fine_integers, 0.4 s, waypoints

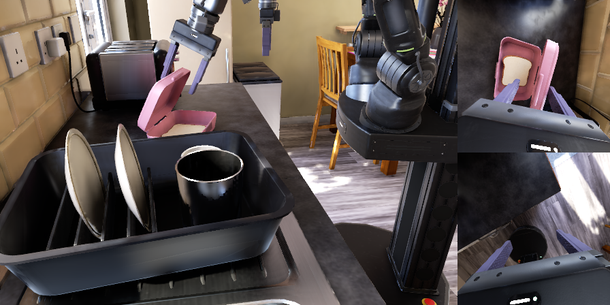R 433 -198 158, 0 0 -100, 0 -100 0, 110. L 633 280 154, 43 0 -90, 90 -8 43, 70. Camera 365 1152 382, 14 -89 -43, -99 -15 -2
43327,-19801,15769,31406,-2,-40,11000,63338,27956,15430,20608,19038,4654,7000

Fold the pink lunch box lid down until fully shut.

43367,-19785,15763,31409,0,-10,11000,59465,28426,10694,20692,18953,4159,7000
